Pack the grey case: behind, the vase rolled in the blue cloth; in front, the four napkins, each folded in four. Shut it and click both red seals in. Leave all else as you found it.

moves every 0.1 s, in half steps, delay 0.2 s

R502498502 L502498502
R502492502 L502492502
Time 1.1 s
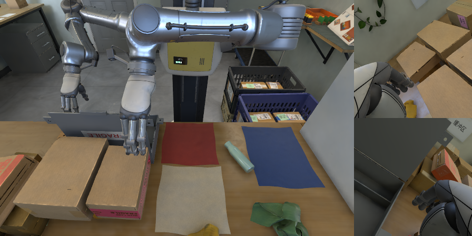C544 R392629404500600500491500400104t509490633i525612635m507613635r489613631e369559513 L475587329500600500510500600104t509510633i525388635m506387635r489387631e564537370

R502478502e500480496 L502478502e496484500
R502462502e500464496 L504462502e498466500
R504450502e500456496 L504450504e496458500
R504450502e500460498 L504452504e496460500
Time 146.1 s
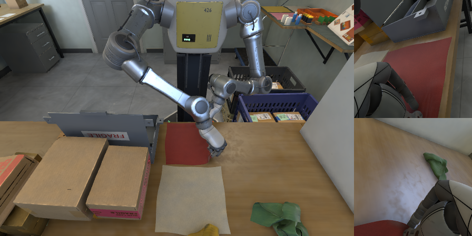C544 R539661365497600504568505427000t517542634i518558635m507549568r489546560e449567408 L533665407503600503574496567000t517458632i518439633m507452568r489455561e617644470

Rt501512496 Li497488503
Rt501512496 L500500502i497489503
Rt501512496 L500496500t500502500i498489502m500499501
Rt501512496 L498494500t500501500i498490502
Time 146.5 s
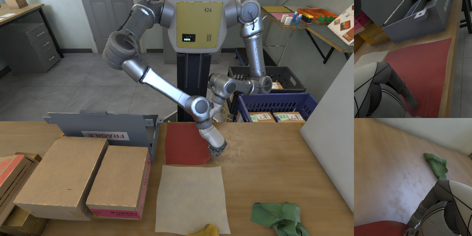C544 R539661365497600504568505427000t517542634i518558635m507549568r489546560e449567408 L533665408503600503574496567008t516468634i517433635m506454580r489457571e617644470

Rt501512496 L498494500t500501500
Rt501512496 L498492502t500501500i499497500
Rt501512496 L500492504t500503500i501502499
Rt501512496 L502494504498500502500t499504500
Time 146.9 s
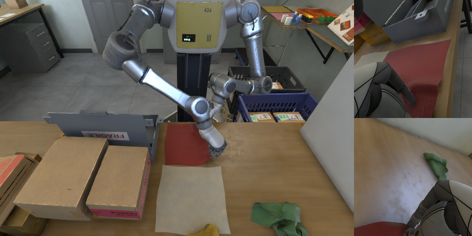C544 R539661365497600504568505427000t517542634i518558635m507549568r489546560e449567408 L533664407503600503574496567014t515469634i515424637m507453580r489457571e617644469

Rt501512496 L504498504496500504500t500502500i501503499
Rt501512496 L506498506t499504500i500498499
Rt501512496 L508498508498500502500t500502500i500498500
Rt501512496 L506498510498500502500t499505500i499495500
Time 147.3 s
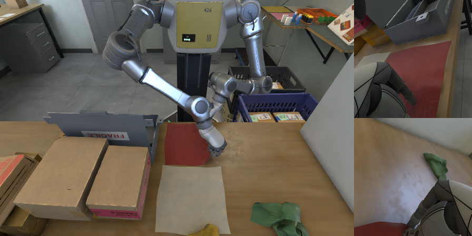C544 R539661365497600504568505427000t517542634i518558635m507549568r489546560e449567408 L534663408501600501574498567016t515472634i517427636m507453580r489457571e618644471

Rt501512496 L506500508498500502500t500502500i500498500
Rt501512496 L504500506498500502500t499505500i500495500
Rt501512496 L502498504
Rt501512496
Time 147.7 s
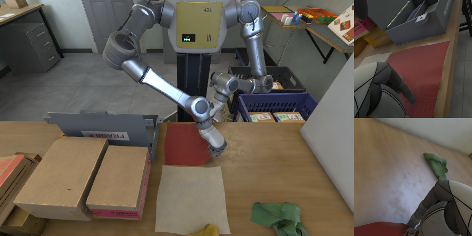C544 R539661365497600504568505427000t517542634i518558635m507549568r489546560e449567408 L535663409500600500574500567022t514476634i516423635m507453580r489457571e620644473

Rt501512496
Rt501512496
Rt501512496
Rt501512496 L500504502
Rt501512496 L500514502
Rt501512496 L500514502
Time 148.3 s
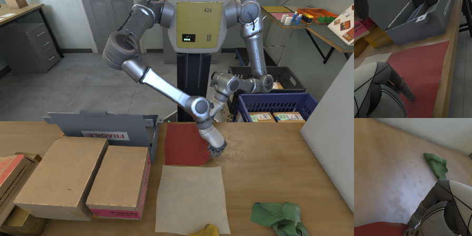C544 R539661365497600504568505427000t517542634i518558635m507549568r489546560e449567408 L535663409500600500574501567027t514479634i517419636m506453580r489457571e620645474

Rt501512496 L500508502
Rt501512496
Rt501512496
Rt501512496
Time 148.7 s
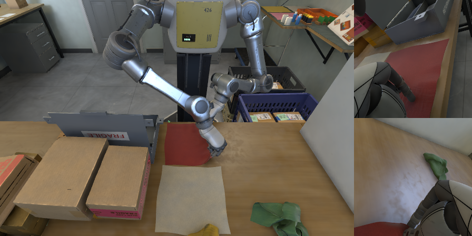C544 R539661365497600504568505427000t517542634i518558635m507549568r489546560e449567408 L535665409499600500574501567027t514480634i517419636m506453580r489457571e621645475

Rt501512496 Lt500498500i499502500
Rt501512496 L498506500
Rt501512496 L496506500t501496500i500504500
Rt501512496 L496506498t501494499
Rt501512496 L496506498t501489499i501508499m500500497r500500498
Rt501512496 L496506498t501486498i501511498r500500497
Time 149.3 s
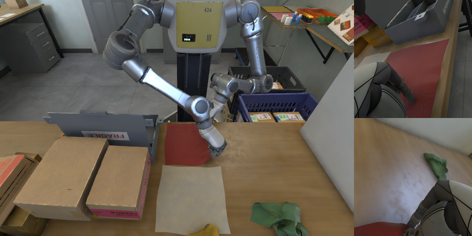C544 R539661365497600504568505427000t517542634i518558635m507549568r489546560e449567408 L535665409500600500574501567025t514479634i516422635m506453580r489457571e620645474

Rt501512496 L496506500t501489498i501510498m500500497r500500497
Rt501512496 L496506500t501489498i501508498m500500497r500500497
Rt501512496 L494504498t500492498i500505499m500500497r500500497
Rt501512496 L494504498t500494499m500500497r500500497
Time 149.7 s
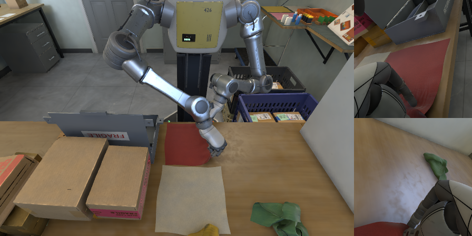C544 R539661365497600504568505427000t517542634i518558635m507549568r489546560e449567408 L535665408500600500574500567008t516468633i518433633m507453576r489457568e619645473

Rt501512496 L494504498t500495500i500503500m500500497r500499497
Rt501512496 L496502498t499495500i500502500m500500497r500499497
Rt501512496 Lt500495499i500503500m500500497r500499497
Rt501512496 L498504500t500494499i500503500m500500497
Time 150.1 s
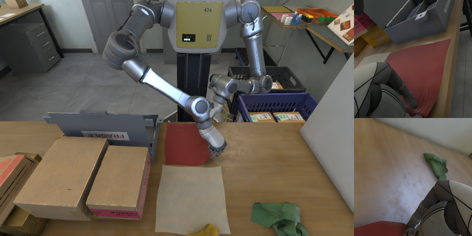C544 R539661365497600504568505427000t517542634i518558635m507549568r489546560e449567408 L534665408500600500574500567002t517463632i518437633m507453572r489456563e619645472

Rt501512496 Lt499495499i500503499m500499498r500499498
Rt501512496 Lt499497500i500502500m500499498
Rt501512496 Lt499500501i500500501m500499499r500498499
Rt501512496 Lt499502501i500498501m500499500r500499500
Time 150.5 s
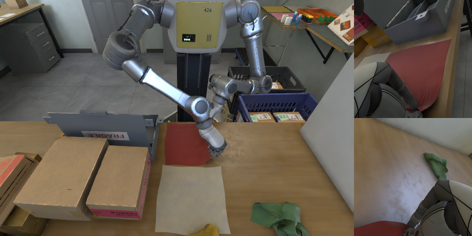C544 R539661365497600504568505427000t517542634i518558635m507549568r489546560e449567408 L533665407500600500574501567000t517458632i518440633m507452568r489455561e619645473

Rt501512496 Lt499503501i499497501m500500502r500500502
Rt501512496 Lt499503501r500501503
Rt501512496 Lt499504501i499497501m500500502r500501504
Rt501512496 Lt499506502i499494502m500501511r500502509
Rt501512496 Lt499504502i499495502
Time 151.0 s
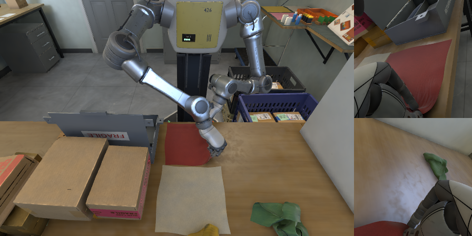C544 R539661365497600504568505427000t517542634i518558635m507549568r489546560e449567408 L533665407499600500574501567000t517458632i518439633m507452570r489455564e619645473

Rt501512496 Lt499500500i500499500m500500506r500501504
Rt501512496 L500504502t500494498i501505498m500500497r500500497
Rt501512496 Lt500493498i501507498
Rt501512496 Lt500493499m500500497r500500497
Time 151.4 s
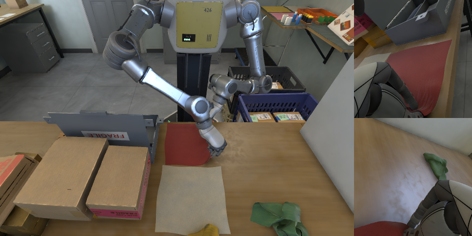C544 R539661365497600504568505427000t517542634i518558635m507549568r489546560e449567408 L533665407499600500574501567000t517459632i518439633m507453578r489456570e619645473

Rt501512496 Lt500495499m500500497r500500497
Rt501512496 L498502502t500494498m500500497
Rt501512496 Lt500494498i501505499m500500497r500499497
Rt501512496 Lt500494498m500500497r500499497
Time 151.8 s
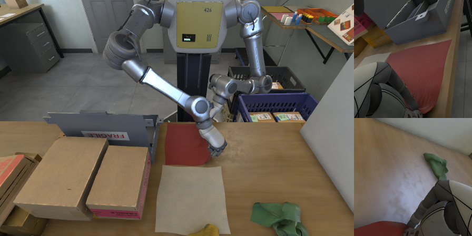C544 R539661365497600504568505427000t517542634i518558635m507549568r489546560e449567408 L533665407500600500574500567000t517457633i518441633m507453573r489456565e619645472

Rt501512496 Lt500494498m500500497r500499497
Rt501512496 L500502502t500493498m500500497
Rt501512496 Lt500493498i500505498m500499498r500499498
Rt501512496 Lt500493498m500499498
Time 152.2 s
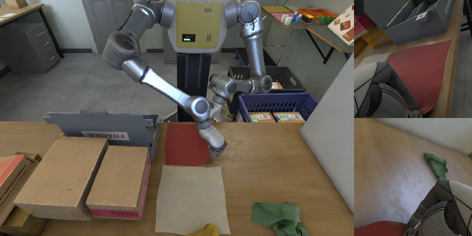C544 R539661365497600504568505427000t517542634i518558635m507549568r489546560e449567408 L533665407500600500574501567000t517457633i518442634m507453570r489455562e619645472

Rt501512496 Lt500493498i501505498r500499499
Rt501512496 Lt500493498
Rt501512496 Lt500493498
Rt501512496 Lt500493498
Rt501512496 L500498502t500493498
R500498502t501512496 L500496502t500493498i501506498
Rt501512496 L502490502t500493498
Rt501512496 L506484502t500493498
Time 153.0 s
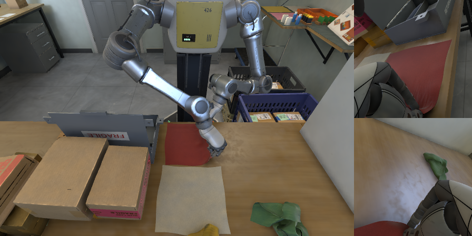C544 R539661365497600504568505427000t517542634i518558635m507549568r489546560e449567408 L533665407500600500574500567000t518456633i518441634m507452568r489454560e619645472

R502496502t501512496 L510482502t500493498i501507498
R504498502t501512496 L512482502t500493498
R506498502t501512496 L514486502t500493498
R506498504t501512496 L516490504t500492497i501508497
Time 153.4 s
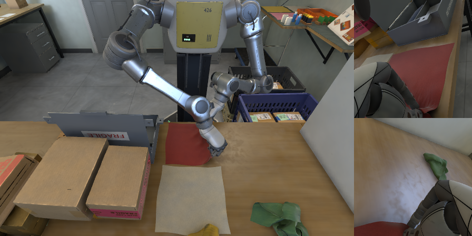C544 R539661365497600504568505427000t517542634i518558635m507549568r489546560e450567408 L535662407499600500574501567000t518456633i518441634m507452568r489454560e620644472

R508496506t501512496 L520494506t500492497
R514496510498500498500t501512496 L524494510t500492497
R522496514t501512496 L530496512t500492497
R528496516496500498500t501512496 L536496516t500492497
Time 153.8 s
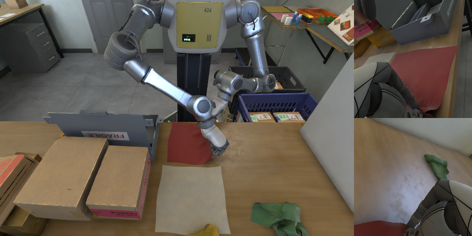C544 R542660366497600503568504427000t517542634i518558635m507549568r489546560e451567408 L540660408499600500574501568000t518456633i518441634m507452568r489454560e624643473

R534496518496500498500t501512496 L540498518t500492497
R536498520498500496500t501512496 L542498518t500492497
R536498518498500496500t501512496 L540498516t500492497
R536496516t501512496 L538498512t500492497
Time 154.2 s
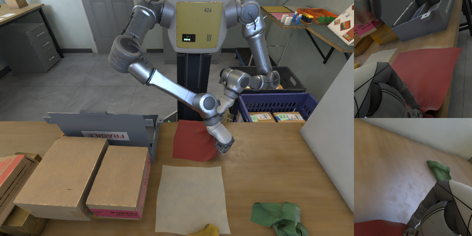C544 R549660369499600501568502427000t517542634i518558635m507549568r489546560e454571408 L549660411499600500574501567000t518456633i518441634m507452568r489454560e632641479

R534496512t501512496e530504498 L538498510t500492497
R534498508498500500500t501512496e534502498 L538500508t500492497
R534498506t501512496e536504498 L538498506t500492497
R534498506t501512496e532506500 L538500508t500492497
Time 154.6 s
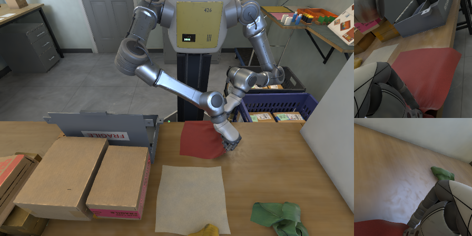C544 R557660371500600500568500427000t517542634i518558635m507549568r489546560e460572407 L557660413499600500574501567000t518456633i518441634m507452568r489454560e639637484

R534498506t501512496e534504500 L536498506t500492497
R536498508t501512496 L536498506t500492497
R536498506t501512496 L536498504t500492497
R536498504t501512496 L536498504t500492497
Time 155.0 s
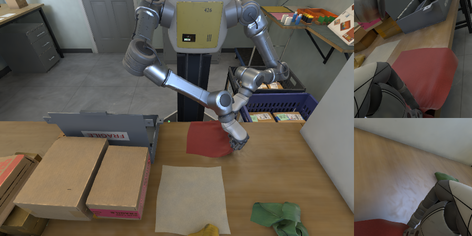C544 R565660372500600500569500427000t517542634i518558635m507549568r489546560e467573407 L566660414499600500574501567000t518456633i518441634m507452568r489454560e646633488

R536498502t501512496 L538498504t500492498
R536498502t501512496 L536498504t500492498
R534498502t501512496 L532498502t500492497
R530496502t501512496 L530498500t500492497
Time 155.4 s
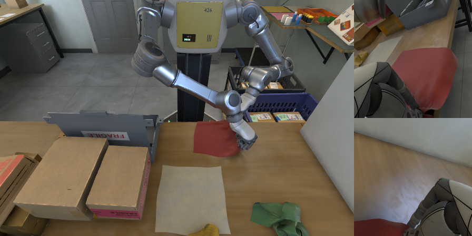C544 R573660372499600500569500427000t517542634i518558635m507549568r489546560e475574408 L574660415499600500574501567000t518456634i518441634m507452568r489454560e653628492

R522496500t501512496 L522500500t500492497
R516498500t501512496 L514498500t500492497
Rt501512496e512498502 L506498502t500492497
Rt501512496 Lt500492497
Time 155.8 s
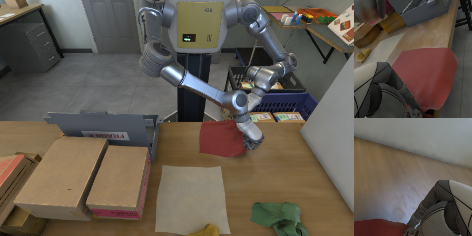C544 R579660372499600500569500427000t517542634i518558635m507549568r489546560e481575408 L579660414499600500574501567000t518456633i518441634m507452568r489454560e656625494

Rt501512496 Lt500492497
R498498504t501512496 Lt500492497
Rt501512496 Lt500492497
Rt501512496 Lt500492497
Rt501512496 Lt500492497
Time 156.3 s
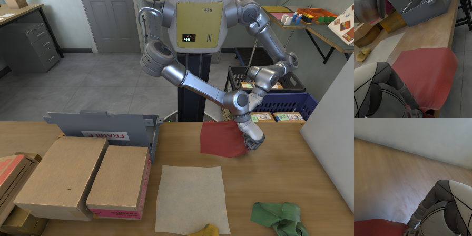C544 R579660372500600500569500427000t517542634i518558635m507549568r489546560e481574408 L580660414499600500574500567000t518456633i518441634m507452568r489454560e656624495

R500498496t501512496 L498498498t500492497
R502498490t501512496 L498498492t500492497
R506498482t501512496 L498498484t500492497
R508498476t501512496 L500498480t500492497
R510498472t501512496 L502498478t500492497
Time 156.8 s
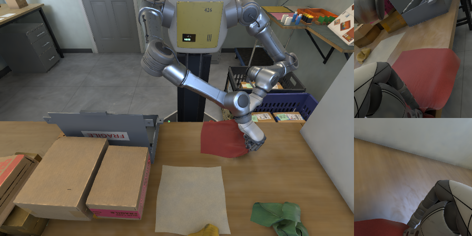C544 R580660369500600500569500427000t517542634i518558635m507549568r489546560e483574408 L579660412500600500574500567000t518456633i518441634m507452568r489454560e656624493

R512498472t501512496 L504498480t500492497
R516498478t501512496 L508500482498500500500t500492497
R516498482t501512496 L510498486t500492497
R518498490t501512496 L510498492t500492497
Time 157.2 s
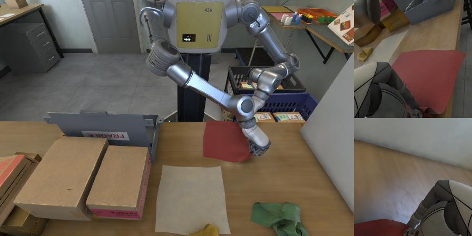C544 R583660363500600500569500427000t517542634i518558635m507549568r489546560e488574409 L581660407500600500574501567000t518456633i518441634m507452568r489454560e656624489

R518496494t501512496e530498508 L512500498t500492498
R520498500t501512496e528500510 L518500502t500492498
R520498504t501512496e526504510 L522498506t500492497
R520498508t501512496e524506510 L524498510t500492497
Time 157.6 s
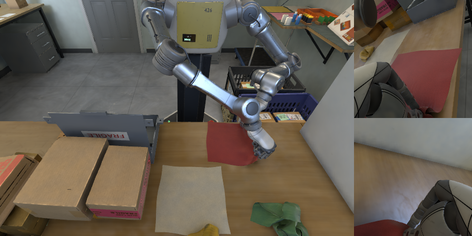C544 R587660361500600500569500427000t517542634i518558635m507549568r489546560e494574411 L584660406499600499574501567000t518456634i518441634m507452568r489454560e658622490

R518498510t501512496e520506510 L524500512t500492497
R514498510t501512496e518506508 L518500510t500492497
R510500510t501512496e512504508 L514500508t500492497
Rt501512496 L508500506t500492497
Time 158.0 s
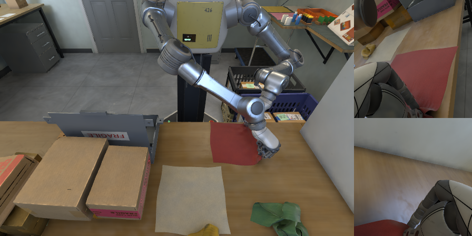C544 R591661363500600500569500427000t517542634i518558635m507549568r489546560e498575412 L589660408499600499574501567000t518456633i518441634m507452568r489454560e661619494

Rt501512496 L502498504t500492497
Rt501512496 Lt500492497e496506500
Rt501512496 Lt500492497
Rt501512496 Lt500492497
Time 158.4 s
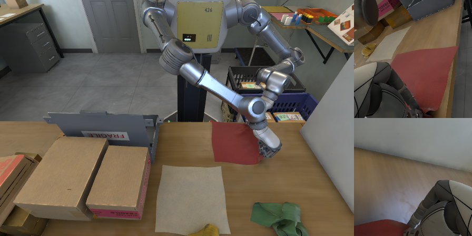C544 R592661363500600500569500427000t517542634i518558635m507549568r489546560e498575413 L590661408499600499574501567000t518456633i518441634m507452568r489454560e661618495

Rt501512496 Lt500492497
Rt501512496 Lt500492497
Rt501512496 Lt500492497
R496496504t501512496 L496498502t500492497
Rt501512496 Lt500492497
Rt501512496 Lt500492497
Rt501512496 Lt500492497
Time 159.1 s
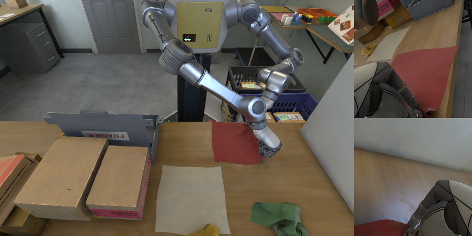C544 R592661363500600500569500427000t517542634i518558635m507549568r489546560e498575412 L590661408499600499574501567000t518456633i518441634m507452568r489454560e661619495

Rt501512496 Lt500492497
R498496502500500498500t501512496 L498496502t500492497
R494492502t501512496 L496492502500500498500t500492497
R488486502500500496500t501512496 L492486502500500496500t500492497
R484478502500500494500t501512496 L490480502500500494500t500492498
